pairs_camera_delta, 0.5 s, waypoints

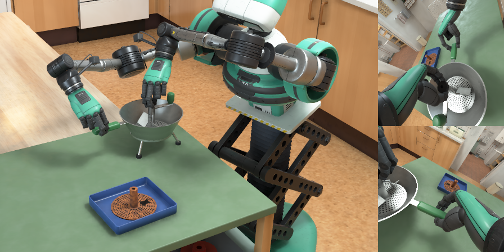R -269 9 1907, 19 78 60, 59 39 -70, 19, tips 14 28 124, 24 62 126, 7 62 126, -10 43 56, -22 42 51. L -116 -79 1989, -3 88 48, 35 -44 83, 26, tips 15 -26 125, 24 -69 126, 6 -66 126, -9 -40 66, -21 -39 60. Base. Camera 1034, 3 -88 -47

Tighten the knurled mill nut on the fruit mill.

R: position x=+0 y=+0 z=+0 rotation rx=+0.0 ry=-0.2 rz=-0.1 grip=-15 thumb thumb_x=+0 thumb_y=+21 thumb_z=-7 index index_x=-2 index_y=-12 index_z=-4 middle middle_x=-1 middle_y=-8 middle_z=-3 ring ring_x=+0 ring_y=-1 ring_z=+0 little little_x=+0 little_y=+0 little_z=+0 | L: position x=+1 y=+1 z=+1 rotation rx=-0.7 ry=+24.9 rz=+12.7 grip=-17 thumb thumb_x=+1 thumb_y=-12 thumb_z=-3 index index_x=-1 index_y=+10 index_z=-2 middle middle_x=+0 middle_y=+7 middle_z=-3 ring ring_x=-1 ring_y=+0 ring_z=-5 little little_x=+1 little_y=-1 little_z=-5 | base forward=+0 left=+0 turn_left=+0.0
